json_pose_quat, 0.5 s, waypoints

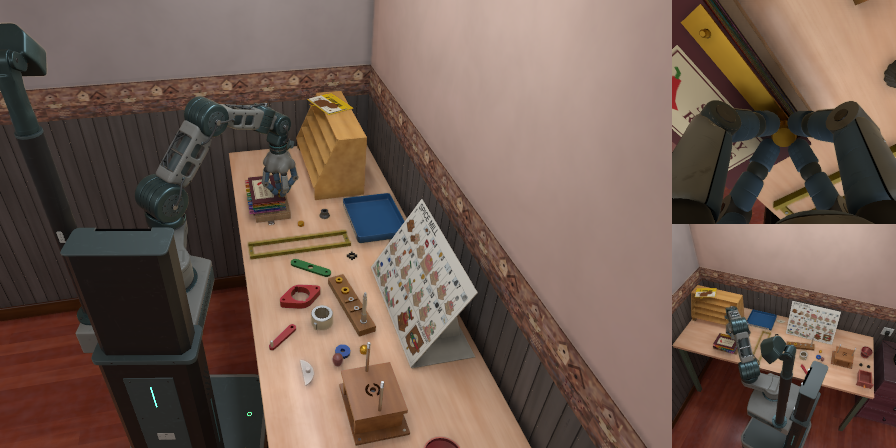R 552 -281 99, 0 0 -100, -93 -38 0, 19, tips 0 -19 157, 18 0 157, 0 19 156, -19 0 157. Base. Camera -1056 -432 1184, 79 -2 -61, -2 -100 1
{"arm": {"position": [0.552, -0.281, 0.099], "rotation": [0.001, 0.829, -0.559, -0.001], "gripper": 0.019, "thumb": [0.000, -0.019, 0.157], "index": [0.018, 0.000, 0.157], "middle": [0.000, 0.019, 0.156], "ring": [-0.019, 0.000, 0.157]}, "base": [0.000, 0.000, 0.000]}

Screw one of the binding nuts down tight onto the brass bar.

{"arm": {"rotation": [0.002, 0.606, -0.796, 0.003], "gripper": 0.023, "thumb": [0.000, -0.022, 0.157], "index": [0.022, 0.000, 0.157], "middle": [0.000, 0.023, 0.156], "ring": [-0.023, 0.000, 0.157]}}
